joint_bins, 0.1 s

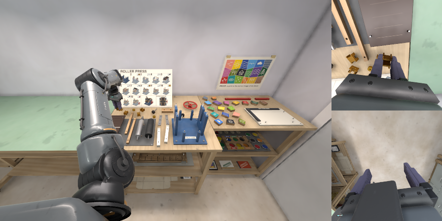R joints -18 139 35 110 -78 45 138, 420 -330 259, 0 0 -100, 0 -100 0, 94. L joints 38 123 -102 52 -52 55 102, -112 861 91, 0 1 -100, -91 41 0, 25. Torso joints 558. Base. Head 83 36. Camera 170 87 603, 10 80 -59, 99 -12 0

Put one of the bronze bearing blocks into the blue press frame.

128 128 128 128 128 128 128 255 122 133 134 136 130 128 119 0 128 128 128 128 128 128
